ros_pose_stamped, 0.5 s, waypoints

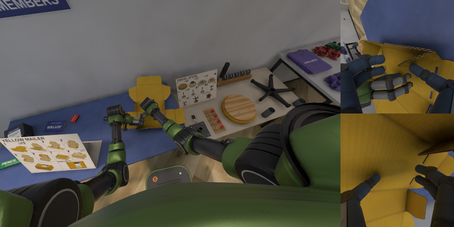R 582 76 34, 8 43 -90, -35 86 38, 67, tips 0 -42 143, 12 42 145, -12 42 144. L 501 123 81, -13 -69 -71, 25 67 -69, 42, tips 0 30 129, 12 -29 130, -12 -29 130. Base. Camera 92 -13 903, 48 -10 -87, -20 -98 0
right_pose: {position: {x: 0.5819, y: 0.0763, z: 0.0339}, orientation: {x: -0.164, y: 0.961, z: 0.209, w: 0.079}}
right_gripper: {position: 0.0674}
right_thumb: {thumb_x: 0.0000, thumb_y: -0.0422, thumb_z: 0.1434}
right_index: {index_x: 0.0115, index_y: 0.0423, index_z: 0.1446}
right_middle: {middle_x: -0.0115, middle_y: 0.0424, middle_z: 0.1445}
left_pose: {position: {x: 0.5005, y: 0.1230, z: 0.0805}, orientation: {x: -0.143, y: -0.915, z: 0.378, w: 0.010}}
left_gripper: {position: 0.0416}
left_thumb: {thumb_x: 0.0000, thumb_y: 0.0297, thumb_z: 0.1288}
left_index: {index_x: 0.0115, index_y: -0.0290, index_z: 0.1305}
left_middle: {middle_x: -0.0115, middle_y: -0.0290, middle_z: 0.1305}
base: {forward: 0.0000, left: 0.0000, turn_left: 0.000}

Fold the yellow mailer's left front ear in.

right_pose: {position: {x: 0.5805, y: 0.0757, z: 0.0196}, orientation: {x: -0.164, y: 0.957, z: 0.226, w: 0.073}}
right_gripper: {position: 0.0898}
right_thumb: {thumb_x: 0.0000, thumb_y: -0.0642, thumb_z: 0.1424}
right_index: {index_x: 0.0115, index_y: 0.0422, index_z: 0.1447}
left_pose: {position: {x: 0.4738, y: 0.1136, z: 0.0648}, orientation: {x: -0.189, y: -0.908, z: 0.372, w: 0.031}}
left_gripper: {position: 0.0412}
left_thumb: {thumb_x: 0.0000, thumb_y: 0.0290, thumb_z: 0.1287}
left_index: {index_x: 0.0115, index_y: -0.0290, index_z: 0.1311}
left_middle: {middle_x: -0.0115, middle_y: -0.0290, middle_z: 0.1311}
base: {forward: -0.0001, left: 0.0000, turn_left: 0.000}
